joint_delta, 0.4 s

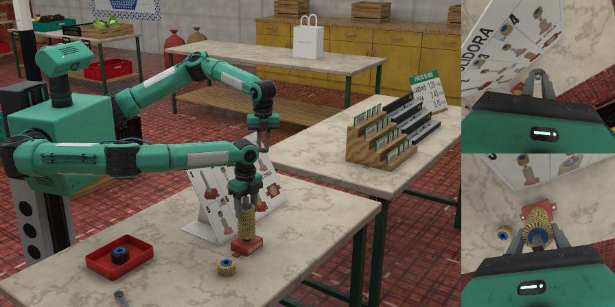R joints 97 3 -104 50 -76 84 -109, 746 0 140, 0 1 -100, 42 91 1, 57. L joints 120 29 -125 70 -59 83 143, 715 261 267, 0 0 -100, 92 39 0, 16. Torso joints 582. Base. Camera 1284 -1365 919, -37 86 -36, 92 38 -3

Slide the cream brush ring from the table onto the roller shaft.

R511503507503506510500524 L501501500501500500501484 B500500500
